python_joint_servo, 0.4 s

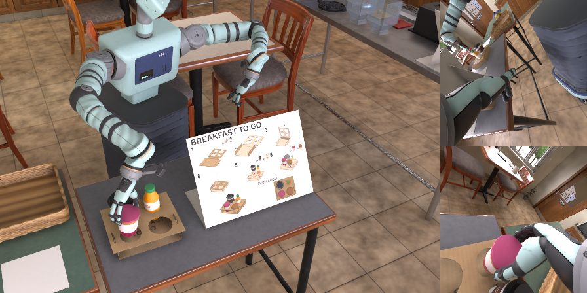R joints 98 64 -94 54 -136 92 -117, 663 -493 914, 1 0 -100, 26 -96 0, 65, tips 13 -1 105, 18 77 105, 3 76 105. L joints 46 86 -34 124 126 -74 -16, 407 244 883, -1 10 -99, -14 98 10, 0, tips 54 -81 67, 19 -56 81, 4 -58 86. Torso joints 174. Base. Camera 1526 -914 1853, -59 54 -60, 67 74 1
right.servo_j([1.708, 1.116, -1.648, 0.939, -2.376, 1.606, -2.035])
right.gripper.move(0.065)
right.move_thumb(0.013, -0.001, 0.105)
right.move_index(0.018, 0.077, 0.105)
right.move_middle(0.003, 0.076, 0.105)
left.servo_j([0.802, 1.499, -0.585, 2.168, 2.205, -1.298, -0.285])
left.gripper.move(0.000)
left.move_thumb(0.054, -0.081, 0.067)
left.move_index(0.019, -0.056, 0.081)
left.move_middle(0.004, -0.058, 0.086)
torso.move(0.174)
base.move(0.000, 0.000, 0.000)

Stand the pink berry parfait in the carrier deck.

right.servo_j([1.655, 1.186, -1.582, 1.033, -2.350, 1.523, -1.916])
right.gripper.move(0.050)
right.move_thumb(0.013, 0.016, 0.105)
right.move_index(0.017, 0.067, 0.106)
right.move_middle(0.003, 0.069, 0.104)
left.servo_j([0.801, 1.499, -0.585, 2.167, 2.206, -1.298, -0.287])
left.move_thumb(0.054, -0.081, 0.066)
left.move_index(0.019, -0.055, 0.081)
